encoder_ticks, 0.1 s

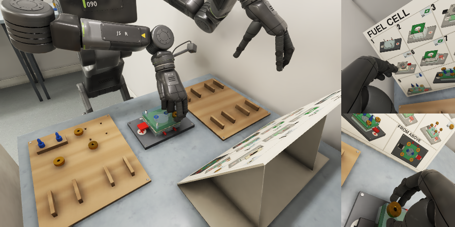R joints 79 8 -98 85 42 -81 97, 517 35 58, 0 1 -100, 98 -19 0, 26, tips 14 25 124, 25 65 125, 6 67 126, -10 43 56, -22 42 51. L joints 66 23 -36 82 24 -100 43, 619 225 235, 0 -1 -100, -94 -33 0, 96, tips 15 12 123, 21 -106 124, 4 -106 125, -13 -107 122, -28 -105 102. Torso joints 356. Base. Camera 889 -249 446, -63 45 -64, 56 83 3
2952,2138,929,3016,2529,1124,3149,26,14,25,124,25,65,125,6,67,126,-10,43,56,-22,42,51,2797,2308,1639,2976,2327,905,2540,96,15,12,123,21,-106,124,4,-106,125,-13,-107,122,-28,-105,102,356,0,0,2048

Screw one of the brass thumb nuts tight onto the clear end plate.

2977,2228,901,3066,2571,1370,2851,26,14,26,124,25,66,125,6,67,126,-11,43,56,-21,41,51,2796,2308,1639,2976,2326,906,2541,96,15,12,123,21,-106,124,4,-106,125,-13,-106,122,-28,-105,102,356,0,0,2048
